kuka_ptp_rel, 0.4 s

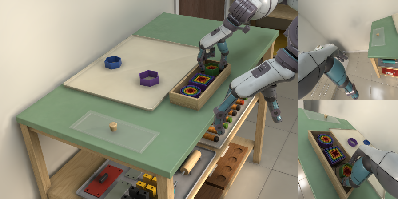R joints 128 67 -81 137 66 -77 61, 612 -195 54, -1 1 -100, 98 19 -1, 32, tips 21 22 153, 22 93 155, 9 55 79. L joints 122 95 -40 135 90 -103 57, 468 442 256, 0 0 -100, -94 -35 0, 119, tips 22 14 152, 30 -130 154, 6 -130 154. Torso joints 267. Base. Camera 492 1254 843, 22 -81 -54, -97 -22 -6

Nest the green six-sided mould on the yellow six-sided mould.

R: PTP_REL {A1 0.30, A2 0.12, A3 -1.78, A4 0.10, A5 -1.06, A6 1.00, A7 0.48}
R: GRIP(16.8)
L: PTP_REL {A1 -0.10, A2 0.07, A3 -0.14, A4 0.06, A5 -0.08, A6 0.16, A7 0.02}
SET_torso({t1 1.0})
